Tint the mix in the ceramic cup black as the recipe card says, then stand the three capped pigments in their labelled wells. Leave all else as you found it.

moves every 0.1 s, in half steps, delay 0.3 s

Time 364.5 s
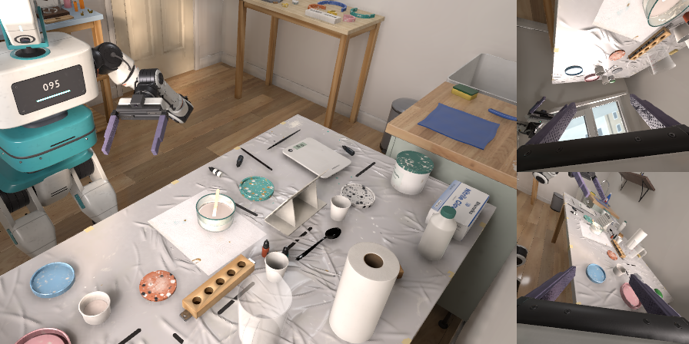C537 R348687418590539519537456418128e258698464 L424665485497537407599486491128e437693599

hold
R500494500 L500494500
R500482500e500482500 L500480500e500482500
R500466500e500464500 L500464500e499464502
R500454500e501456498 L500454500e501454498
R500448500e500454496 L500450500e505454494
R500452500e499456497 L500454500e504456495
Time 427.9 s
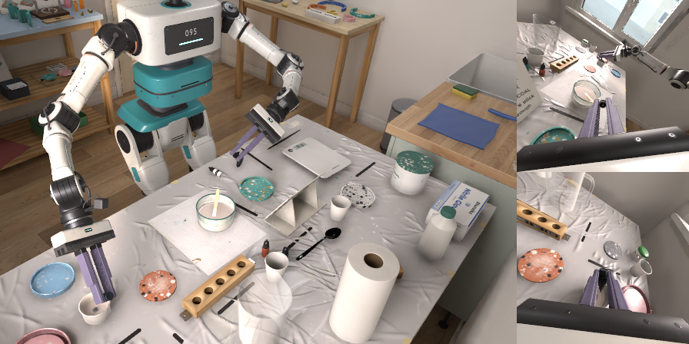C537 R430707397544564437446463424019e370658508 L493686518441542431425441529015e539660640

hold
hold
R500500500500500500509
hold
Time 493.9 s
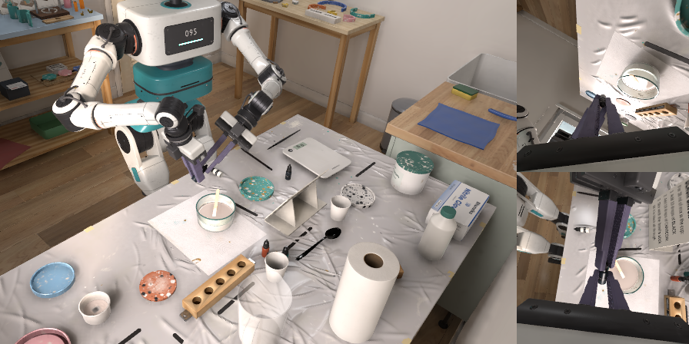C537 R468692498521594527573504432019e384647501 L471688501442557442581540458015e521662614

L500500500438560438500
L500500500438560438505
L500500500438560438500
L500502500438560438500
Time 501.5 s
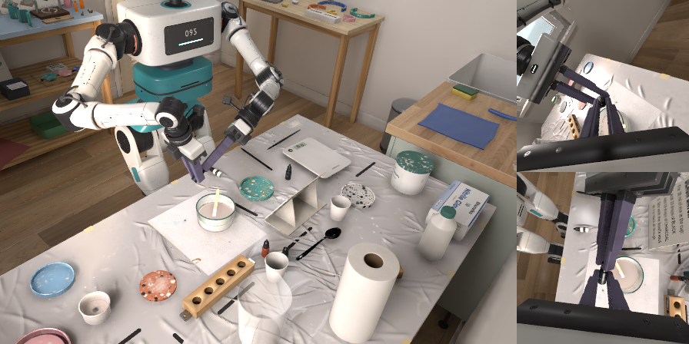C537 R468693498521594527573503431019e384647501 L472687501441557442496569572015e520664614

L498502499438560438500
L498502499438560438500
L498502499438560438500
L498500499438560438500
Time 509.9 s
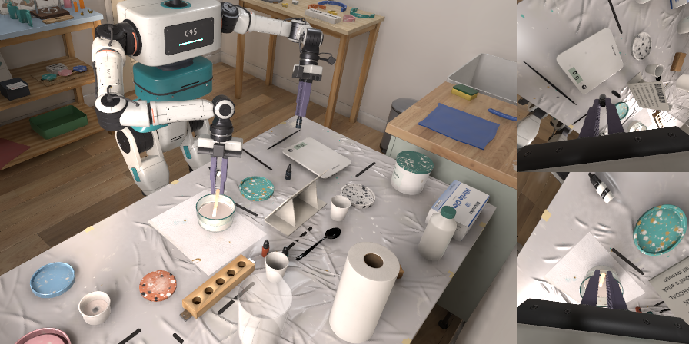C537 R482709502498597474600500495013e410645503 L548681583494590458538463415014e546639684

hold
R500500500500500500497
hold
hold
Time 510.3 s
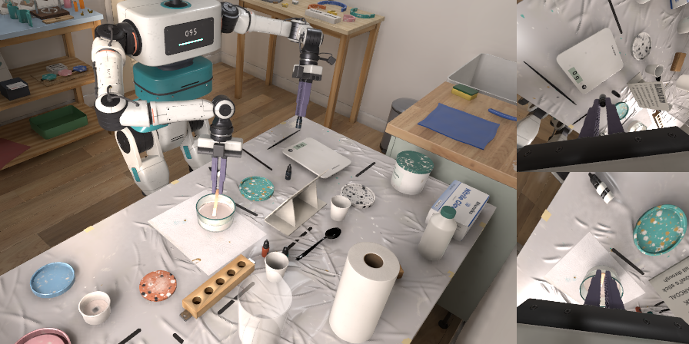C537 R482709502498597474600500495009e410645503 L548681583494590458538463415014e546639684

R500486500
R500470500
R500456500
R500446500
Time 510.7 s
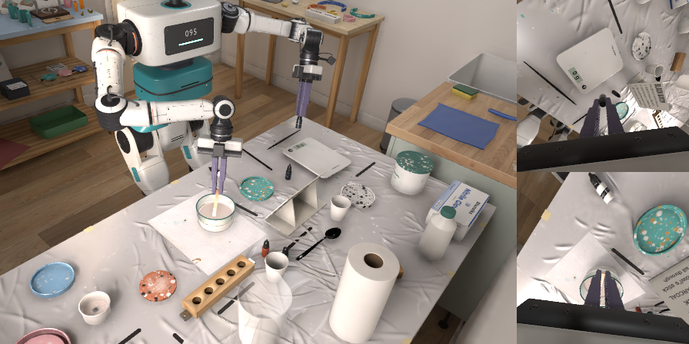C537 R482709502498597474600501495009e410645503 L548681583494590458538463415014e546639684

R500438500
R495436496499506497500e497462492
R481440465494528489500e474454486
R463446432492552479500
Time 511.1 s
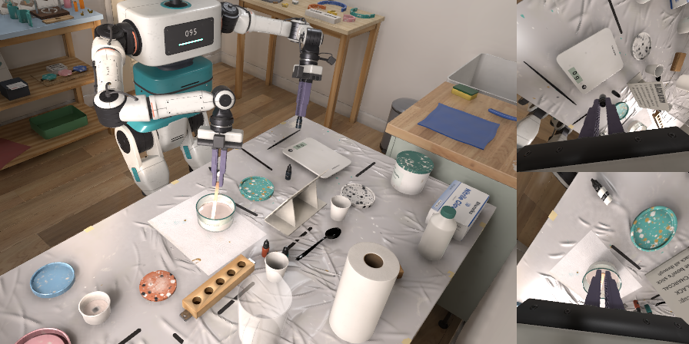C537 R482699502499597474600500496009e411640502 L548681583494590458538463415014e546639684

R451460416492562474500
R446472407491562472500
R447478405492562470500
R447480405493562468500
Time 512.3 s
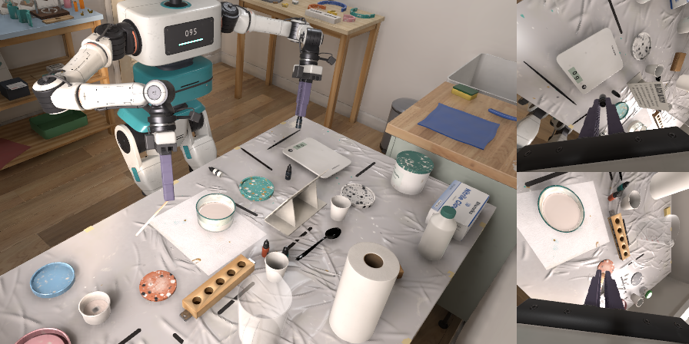C537 R452678450514588454516452414009e371633501 L548681583494590458538463415014e546639684

R445494404501554456500
R447496405501552456500
R445500404501552454500
R448502408502550453500
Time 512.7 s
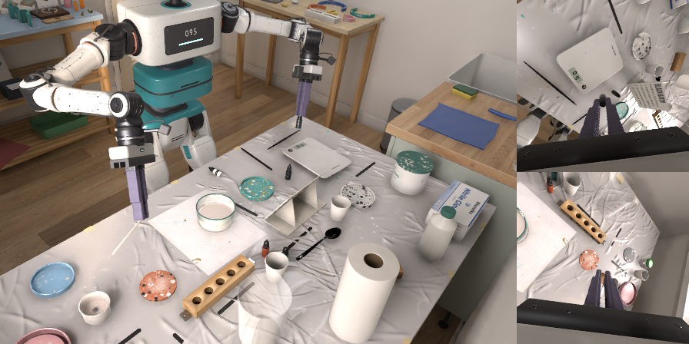C537 R440676429519583447463456418009e363634503 L548681583494590458538463415014e546639684

R454506419502544457500
R462510434503536466500
R475516453503526475500
R488518473501516483500
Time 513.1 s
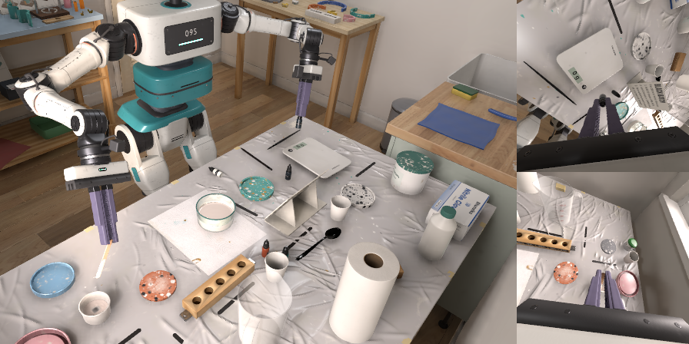C537 R428676408525576440423478440009e362635504 L548681583494590458538463415014e546639684

R496510489500508491500
R499504497
R500500500
hold
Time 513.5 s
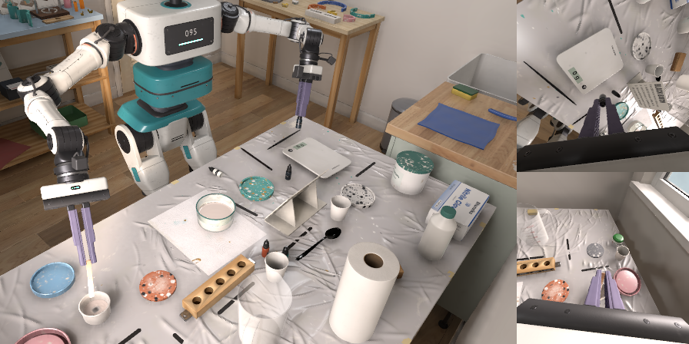C537 R423680399527573437411494455009e363637503 L548681583494590458538463415014e546639684

hold
hold
hold
R499514502
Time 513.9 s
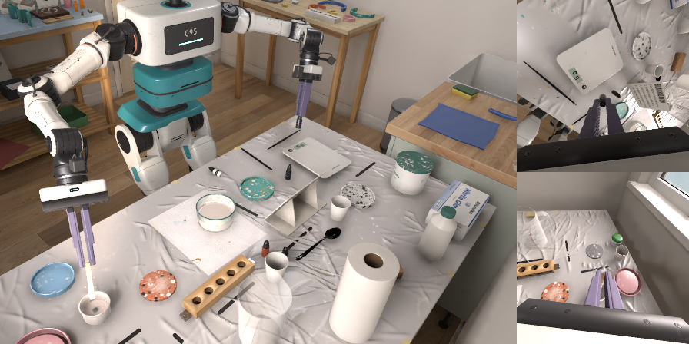C537 R423680399527573437411494455009e363637504 L548681583494590458538463415014e546639684

R499530502
R498542504
R500548504
R499542502
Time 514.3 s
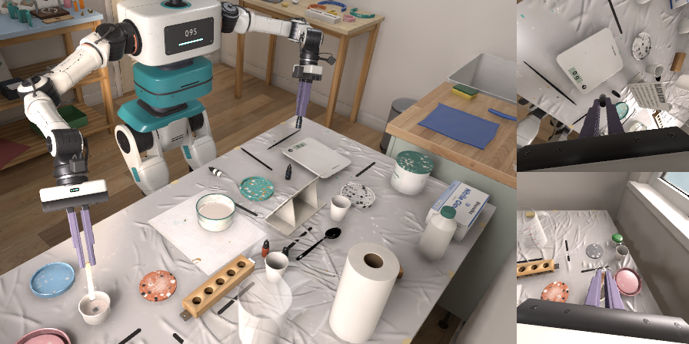C537 R423682399527573437411494455009e362638504 L548681583494590458538463415014e546639684

R501534503
R502520514
R500506520
R475498493
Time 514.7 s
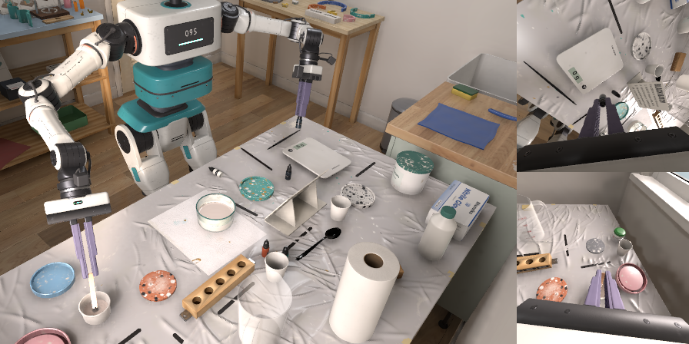C537 R423691400527573437411494455009e362641504 L548681583494590458538463415014e546639684

R465500466
R512500466
R561500487
R540498532
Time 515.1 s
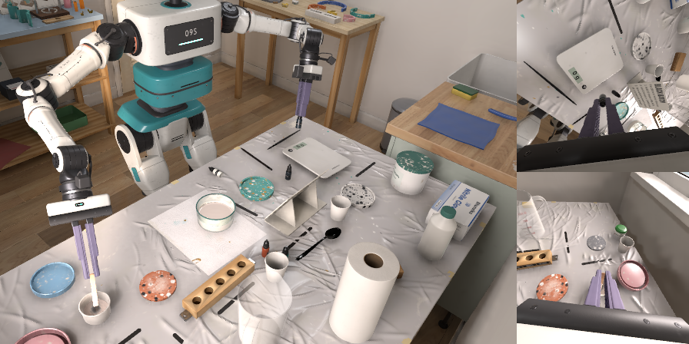C537 R419693400527573437411494455009e361640505 L548681583494590458538463415014e546639684

R487498560
R450500518
R452502460
R509502451
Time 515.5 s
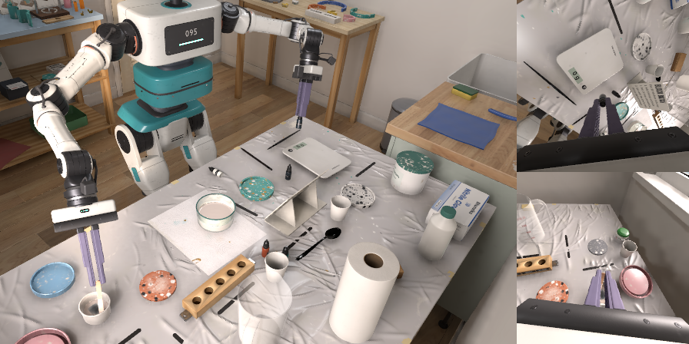C537 R426693401527573437411494455009e360640505 L548682583494590458538463415014e546639684

R561500482
R538498531
R485498561
R450498518
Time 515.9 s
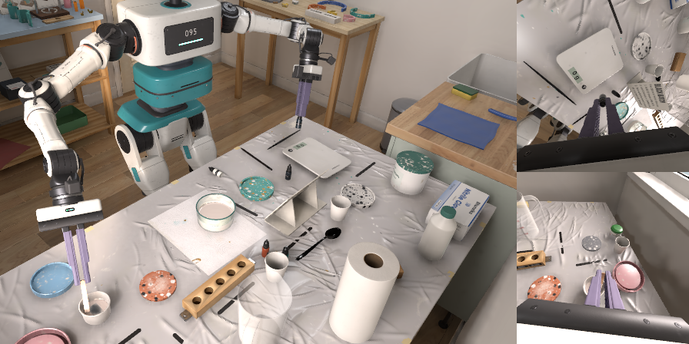C537 R423693396528573437411495454009e367642503 L548681583494591458538463415014e546639684

R452500460
R511502452
R561502482
R538498531
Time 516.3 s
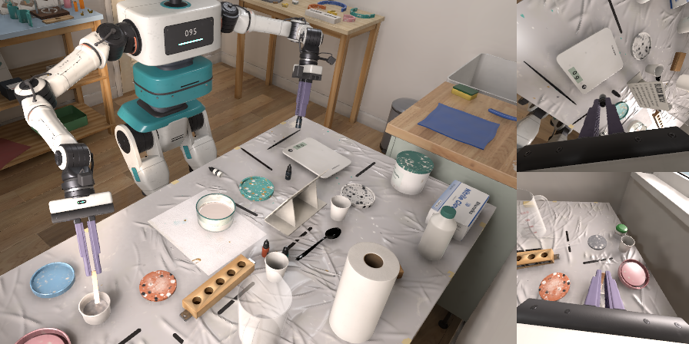C537 R419692401527572436411494455009e360640505 L548681583494590458538463415014e546639684

R485498561
R450500518
R452500460
R511502452
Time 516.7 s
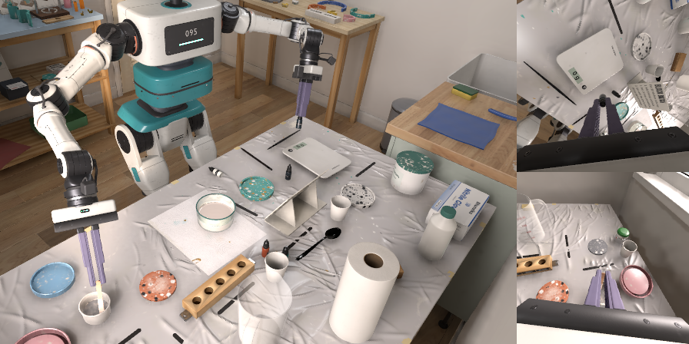C537 R426693401527573437411494455009e360641505 L548682583494590458538463415014e546639684

R561502482
R538498531
R485498561
R450500518
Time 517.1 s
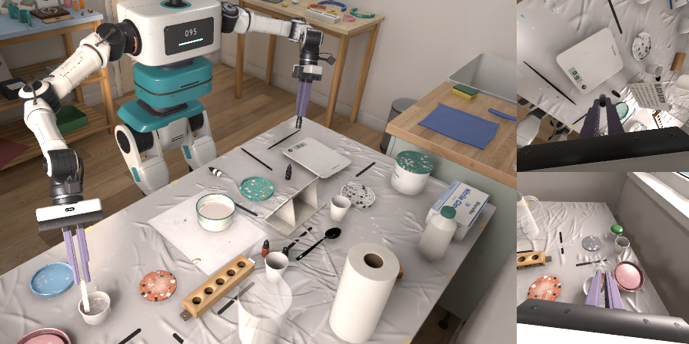C537 R423693396528573437411495454009e367642503 L548681583494591458538463415014e546639684

R452502460
R511502452
R561500482
R538498531
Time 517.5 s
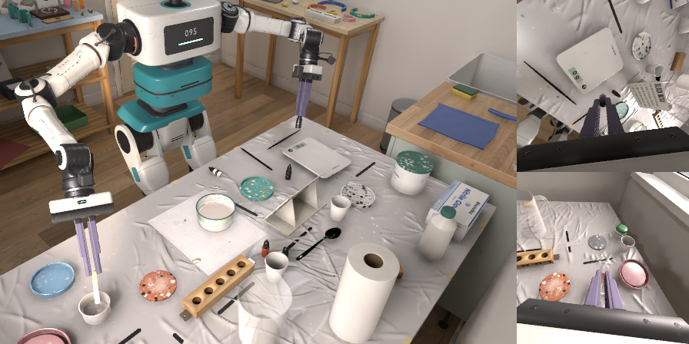C537 R420692401527572436411494455009e360641505 L548681583494590458538463415014e546639684

R485498561
R449500520
R452502460e503490499
R509502451e550506483
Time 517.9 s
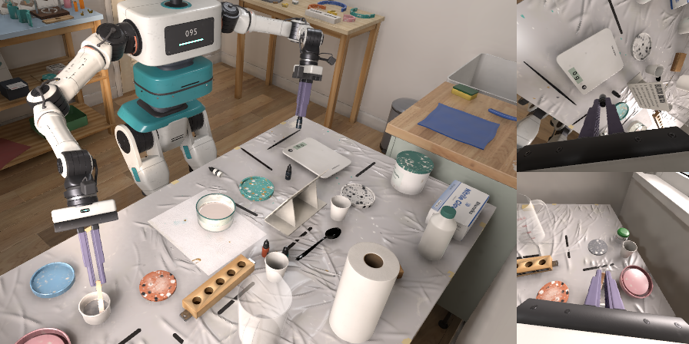C537 R426693401527573437411494455009e360641505 L548682583494590458538463415014e546639684

R561500482e559512483
R538500531
R486498559
R450500518
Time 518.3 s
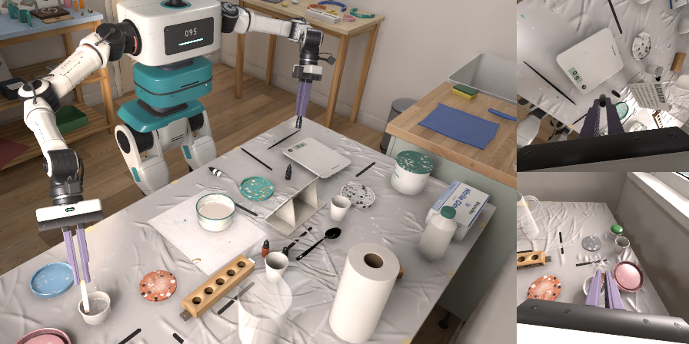C537 R423693396528573437411495455009e367641503 L548681583494591458538463415014e546639684

R451500462
R505502456
R557500482
R550498497
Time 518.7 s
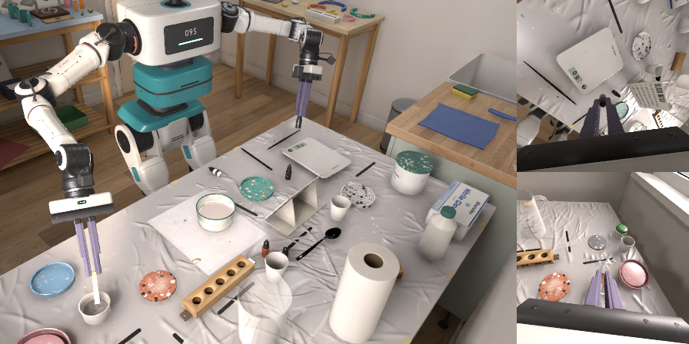C537 R419693401527572436411494455009e360640505 L548681583494590458538463415014e546639684

hold
R500500500
R500500500
hold
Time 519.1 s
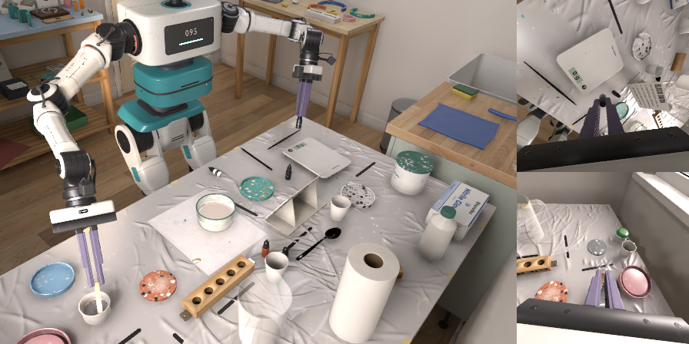C537 R427693397527573437411494455009e368642503 L548681583494590458538463415014e546639684

R494500517
R483500552
R466500546
R450500488
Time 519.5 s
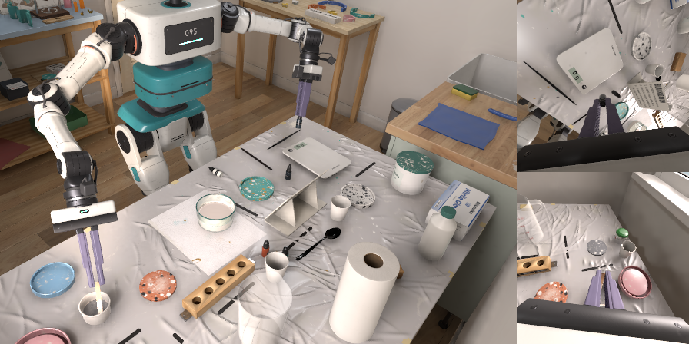C537 R427693397527573437411494455009e366641503 L548681583494590458538463415014e546639684

R475502449
R538502460
R559498501
R518498550
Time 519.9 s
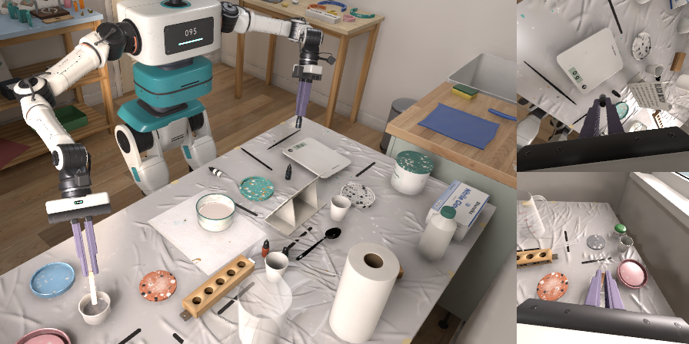C537 R418693399527572436411494455009e361640505 L548681583494590458538463415014e546639684

R468498549
R447500491
R474502451
R538504460
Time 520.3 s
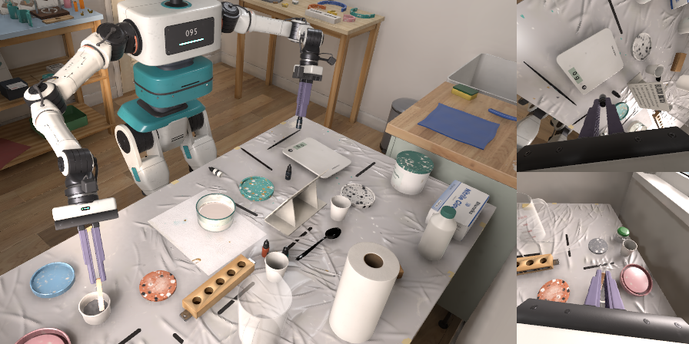C537 R424693403527573437411494455009e359640506 L548681583494590458538463415014e546639684

R559498501
R518496550
R468498549
R447500491
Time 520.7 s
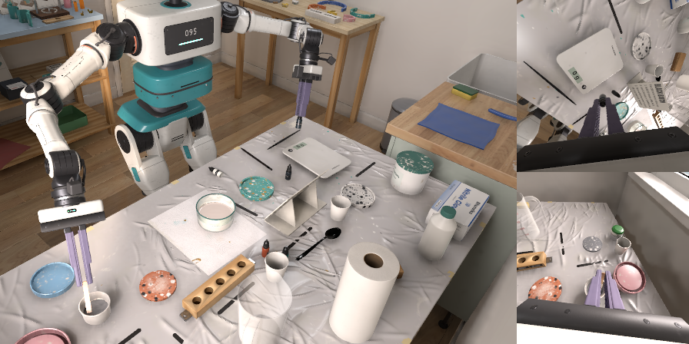C537 R425693397528573437411495454009e367642503 L548681583494591458538463415014e546639684

R474502451
R538504460
R559500501
R520496551
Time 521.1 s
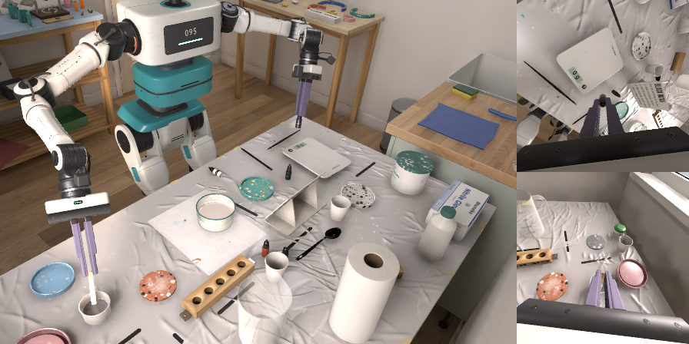C537 R418693399527572436411494455009e361641505 L548681583494590458538463415014e546639684

R470498550
R447500491
R474502451
R538502460e559508481
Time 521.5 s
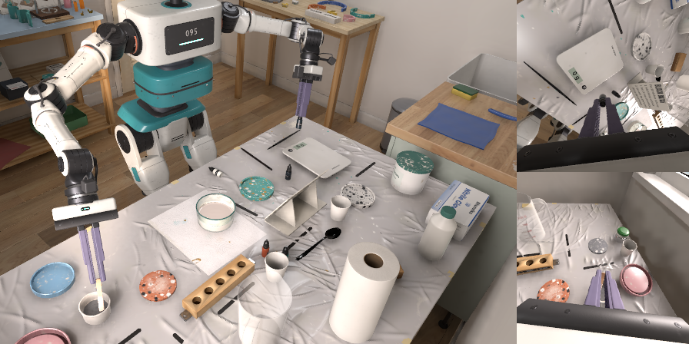C537 R424693403527573437411494455009e359640506 L548681583494590458538463415014e546639684

R559500501
R518496550
R468500549
R445500490
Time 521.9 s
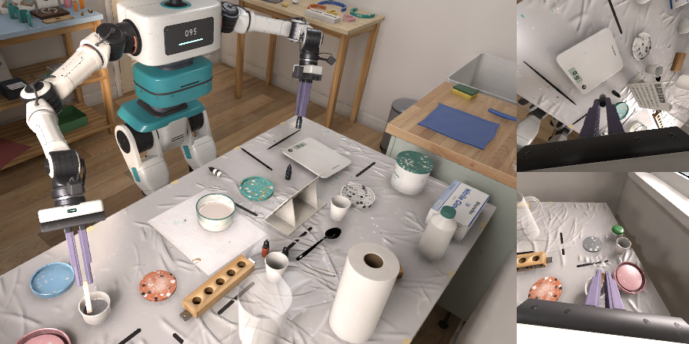C537 R425693397528573437411494455009e367641503 L548681583494591458538463415014e546639684

R474502451
R538502460
R559498501
R518498550
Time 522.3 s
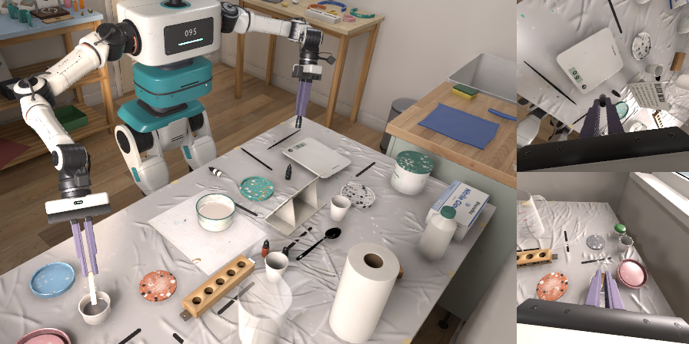C537 R418693399527572436411494455009e361640505 L548681583494590458538463415014e546639684

R470500550
R447500491
R474502452
R538502460
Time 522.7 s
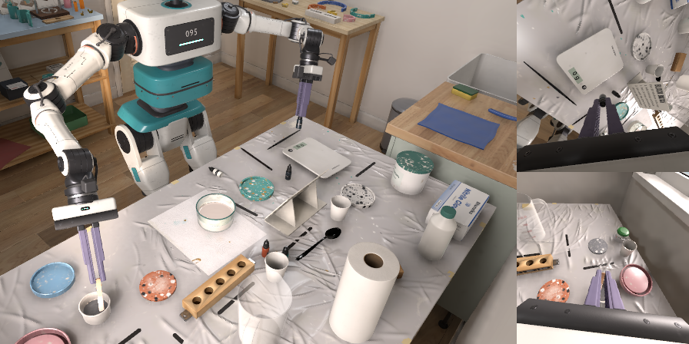C537 R424693403527573437411494455009e359639506 L548681583494590458538463415014e546639684

R560498499
R518498550
R468498549
R447500491
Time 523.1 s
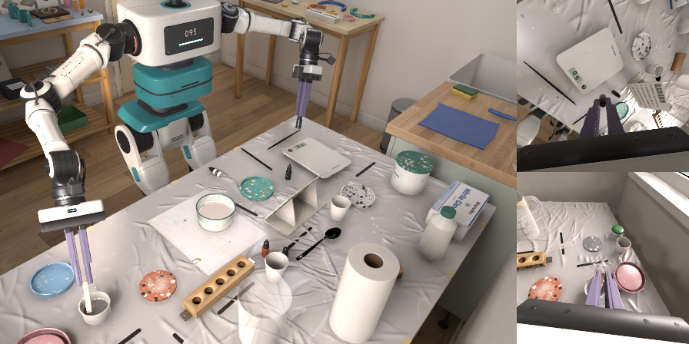C537 R425693397528573437411495454009e367641503 L548681583494591458538463415014e546639684

R474502451
R538502460
R559498501
R518498550
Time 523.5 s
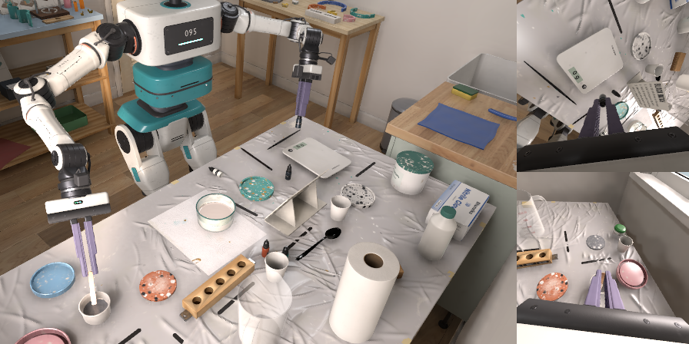C537 R418693399527573437411494455009e361640505 L548681583494590458538463415014e546639684

R468500549
R446500493
R471502453
R532502464
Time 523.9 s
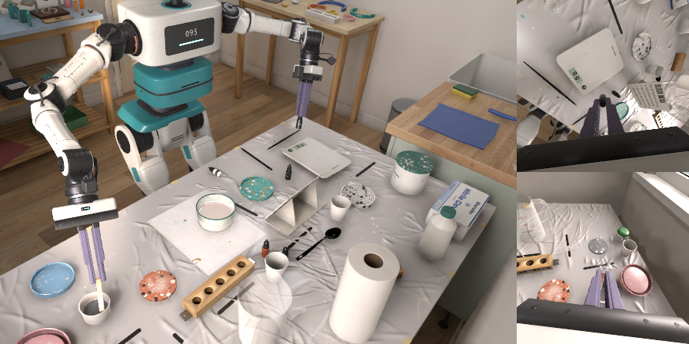C537 R424693403527573437411493455009e359640506 L548681583494590458538463415014e546639684

R561500488
R538498498
hold
R500500500
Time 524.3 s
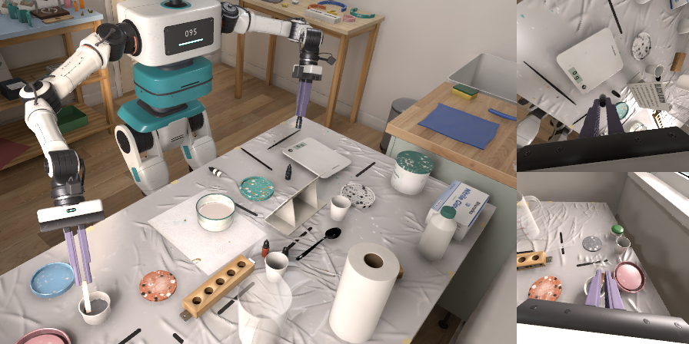C537 R424693397528573437411494455009e367642503 L548681583494591458538463415014e546639684

hold
hold
hold
R488500536
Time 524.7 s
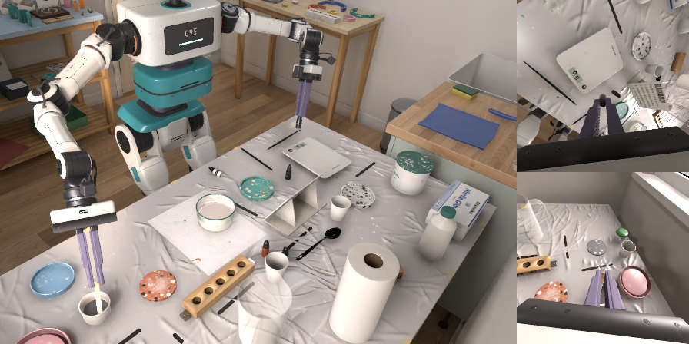C537 R427693397527573437411494455009e368642503 L548681583494590458538463415014e546639684

R473500563
R455500517e453480516
R456500457
R510500450
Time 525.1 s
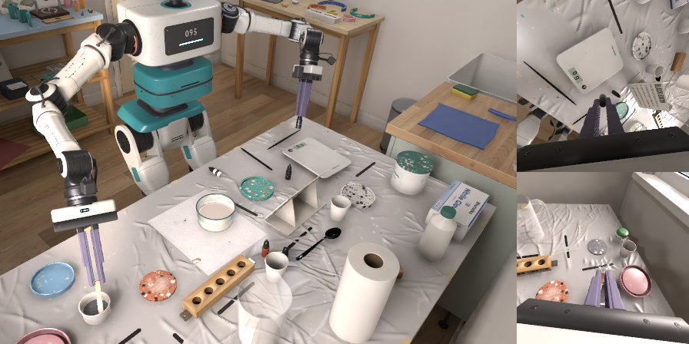C537 R425693402527573437411494455009e359640505 L548681583494590458538463415014e546639684

R562502480
R540498532
R487498562
R450498518
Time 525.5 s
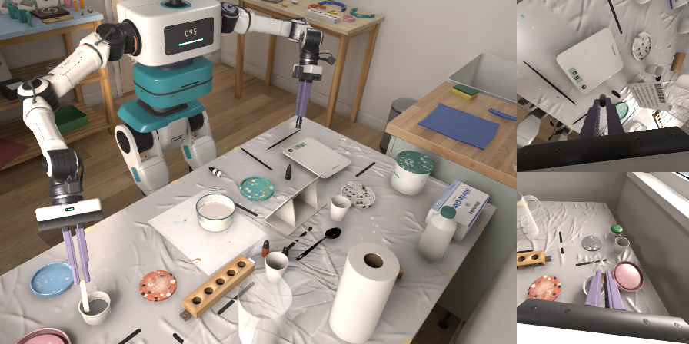C537 R423693396528573437411495455009e367641503 L548681583494591458538463415014e546639684

R452502460
R511504452
R562500480
R538496531
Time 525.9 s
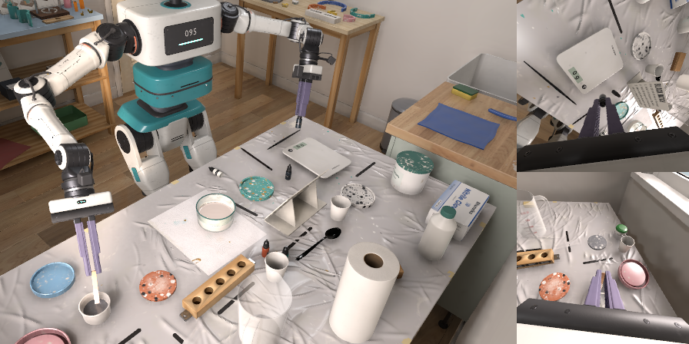C537 R419692401527572436411494455009e360639505 L548681583494590458538463415014e546639684

R487498562
R450500518
R452502460
R509502451
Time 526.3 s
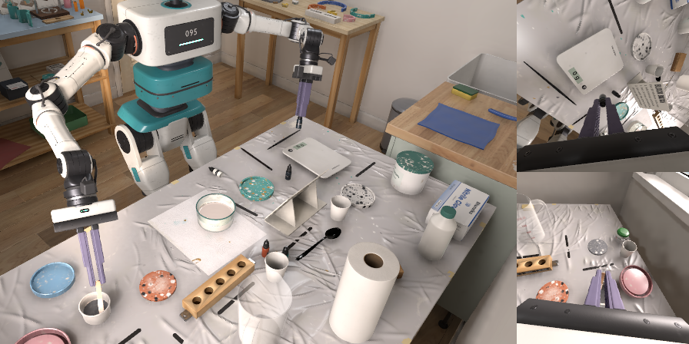C537 R426693401527573437411494455009e360639505 L548682583494590458538463415014e546639684

R562500480
R540498532
R487500562
R450500518
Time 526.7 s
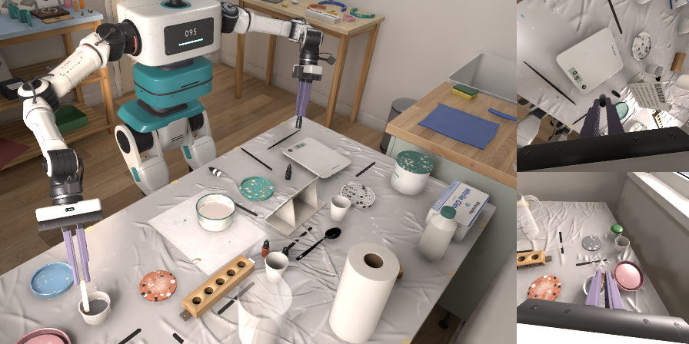C537 R423693396528573437411495455009e367641503 L548681583494591458538463415014e546639684

R452500460
R508502453
R561502482
R538498531
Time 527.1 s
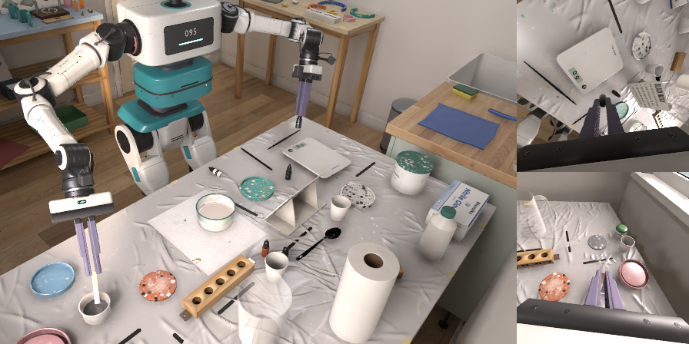C537 R419692401527572436411494455009e360640505 L548681583494590458538463415014e546639684

R487498562
R450500518
R452502460
R509502451e550506483
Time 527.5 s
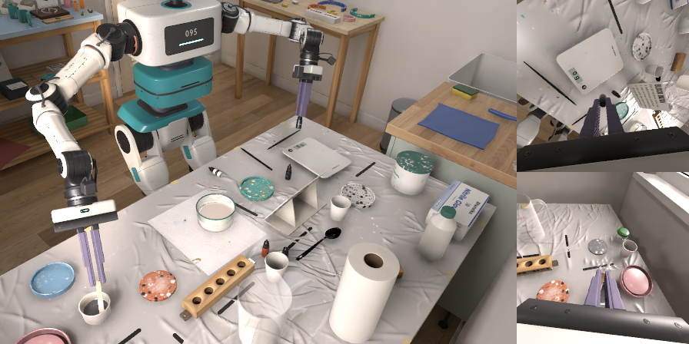C537 R426693401527573437411494455009e360640505 L548682583494590458538463415014e546639684

R562500480e559506481
R538498531
R485498561 L500500500
R449500520
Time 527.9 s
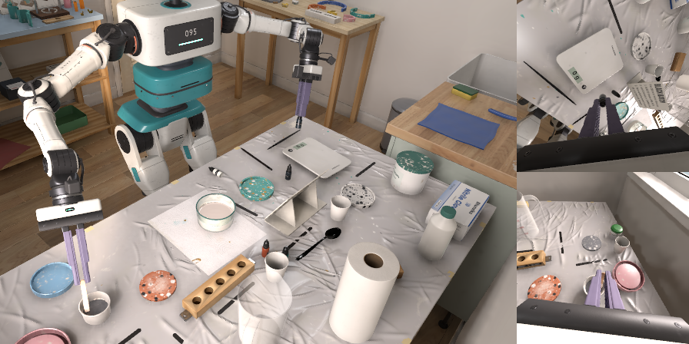C537 R423693396528573437411495455009e367640503 L548681583494591458538463415014e546639684

R452500460
R509502451
R561502482
R538498531
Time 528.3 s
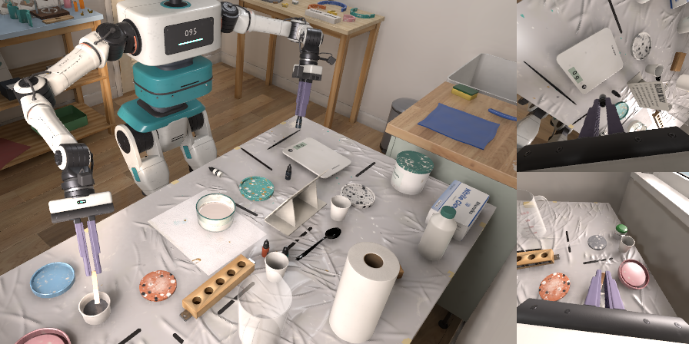C537 R419693401527572436411494455009e360639505 L548681583494590458538463415014e546639684

R485498561
R450500518
R452502460
R510502454
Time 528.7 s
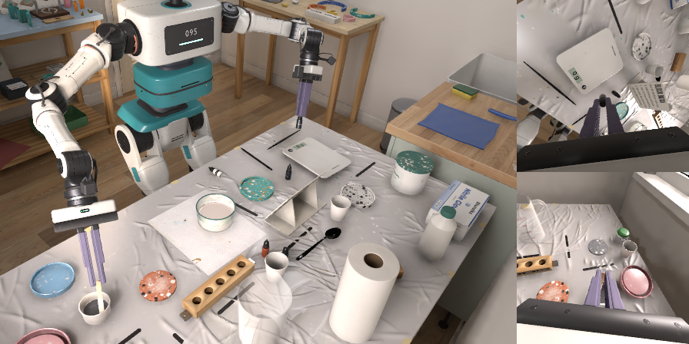C537 R426693401527573437411494455009e360639505 L548681583494590458538463415014e546639684

R561500482
R538496531
R485498561
R450500518
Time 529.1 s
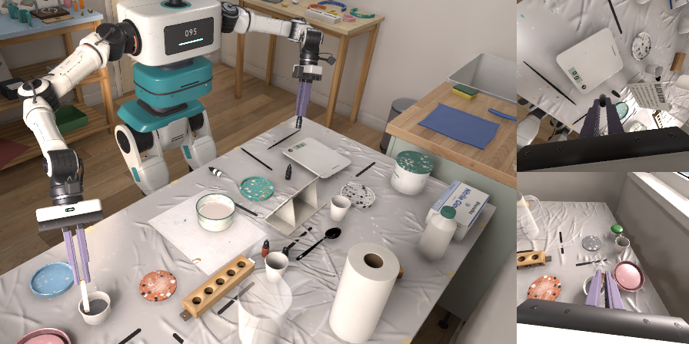C537 R423693397528573437411495455009e367641503 L548681583494591458538463415014e546639684

R452502460
R505502456
R555500481
R548498496
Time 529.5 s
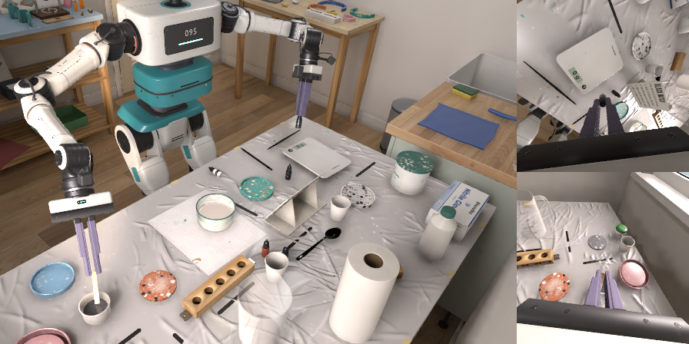C537 R419693401527572436411494455009e360639505 L548681583494590458538463415014e546639684

R518500499
R500500500
hold
hold
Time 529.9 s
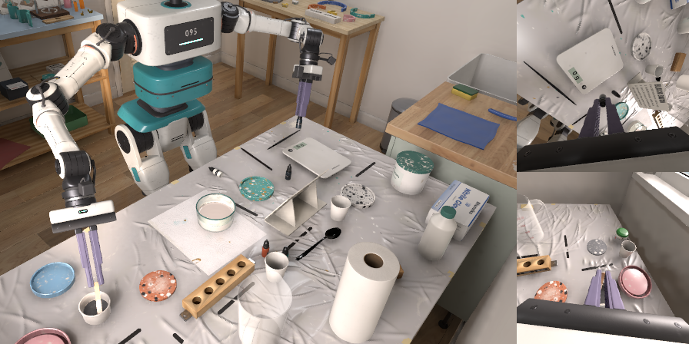C537 R427693396527573437411494455009e368641503 L548681583494590458538463415014e546639684

R488500536
R473500563
R455500517
R456500457
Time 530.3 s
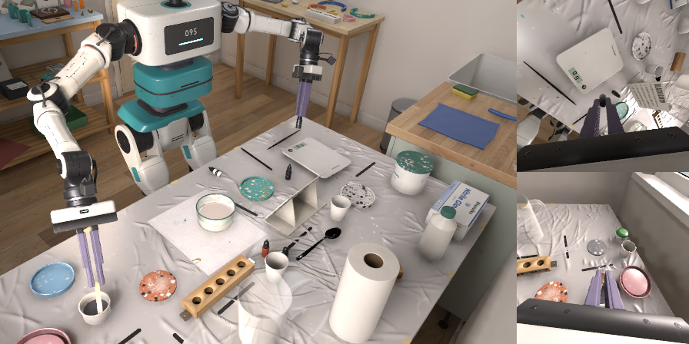C537 R427693398527573437411494455009e364640504 L548681583494590458538463415014e546639684

R509502451
R562500480
R541498530e495494502
R487498562
